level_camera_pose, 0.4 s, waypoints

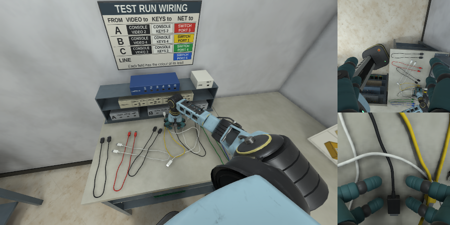R 39 651 507, 0 100 -4, -100 0 0, 31, tips 19 -23 109, 19 24 109, -19 25 110, -19 -23 109. L -494 73 99, 0 100 0, -22 0 97, 112, tips 19 66 131, 19 -66 131, -19 -66 131, -19 66 131. Base. Head -38 45. Camera 647, 0 71 71, 100 0 0
R510663377500600496400500500031t500500500i500500500m500500500r500500500 L377518275500600500478500597112t500500500i500500500m500500500r500500500 B500500500 E500500

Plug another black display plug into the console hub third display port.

R510664377500600496400500500031t500499500m500499499r500499500
